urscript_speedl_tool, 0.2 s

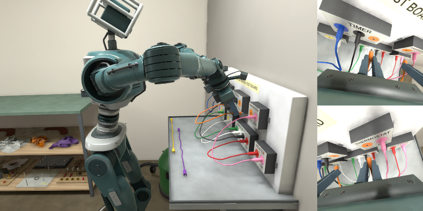R 291 272 785, 51 85 16, -4 21 -98, 12. L 294 274 918, 51 84 -19, -3 -20 -98, 11. Base. Camera 507, -1 29 96, 100 4 0

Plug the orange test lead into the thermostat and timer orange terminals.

speedl(in_tool([0.005, 0.001, 0.001, 0.00, 0.00, 0.00]), a=5) # right
rq_move(255) # right
speedl(in_tool([0.006, -0.002, 0.003, 0.00, 0.00, 0.00]), a=5) # left
rq_move(254) # left
set_base([0.000, 0.000, 0.00])
